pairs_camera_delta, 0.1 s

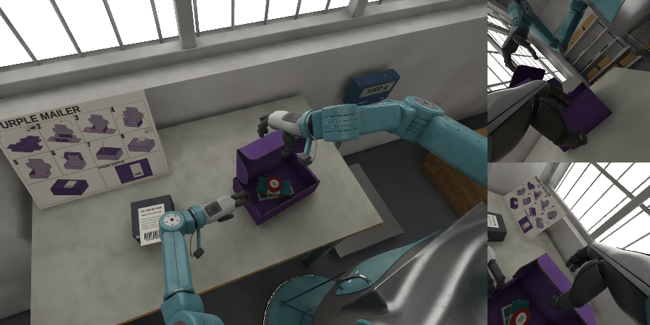R 80 -54 737, -13 44 89, -69 -68 24, 65, tips 15 6 125, 21 86 126, 4 86 126. L -14 142 867, 47 14 87, -70 66 28, 65, tips 15 -7 124, 21 -86 125, 4 -87 125. Base. Camera 881, 5 -52 -85

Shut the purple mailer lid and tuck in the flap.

R: position x=-27 y=-21 z=+17 rotation rx=-5.5 ry=+2.8 rz=-2.3 grip=-7 thumb thumb_x=+0 thumb_y=+3 thumb_z=+0 index index_x=+0 index_y=-3 index_z=+0 middle middle_x=+0 middle_y=-3 middle_z=+0 | L: position x=-1 y=+6 z=+7 rotation rx=-1.5 ry=-0.8 rz=+0.4 grip=-15 thumb thumb_x=+0 thumb_y=+0 thumb_z=+0 index index_x=+0 index_y=+0 index_z=+0 middle middle_x=+0 middle_y=+13 middle_z=-1 | base forward=+0 left=+0 turn_left=+0.0
